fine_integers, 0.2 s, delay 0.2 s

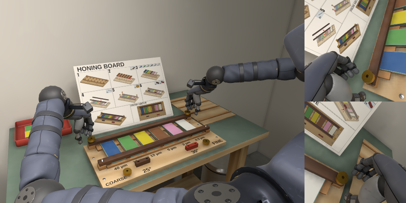R 657 -168 45, 0 0 -100, 100 -2 0, 40, tips 15 19 124, 21 74 125, 4 74 125, -12 74 122, -28 77 110. L 649 324 44, 0 0 -100, -75 66 0, 40, tips 15 -19 124, 21 -74 125, 4 -74 125, -13 -75 122, -27 -77 110. Base. Camera -69 403 496, 82 -41 -41, -44 -90 1
65725,-16757,4501,22459,21939,6,3959,1546,1943,12418,2118,7417,12531,392,7386,12520,-1237,7432,12161,-2779,7706,10968,64928,32445,4442,12867,-28629,-59,4044,1461,-1899,12441,2097,-7436,12550,420,-7450,12539,-1280,-7455,12171,-2738,-7675,10956,0,0,0

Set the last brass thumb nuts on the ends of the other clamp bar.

64803,-16451,6144,22461,21936,1,3979,1583,2005,12427,2063,7361,12494,389,7392,12526,-1234,7439,12157,-2778,7722,10968,63920,31983,6247,13236,-28448,-83,3994,1449,-1934,12437,2094,-7456,12552,417,-7457,12535,-1235,-7422,12172,-2692,-7626,10950,4,0,4
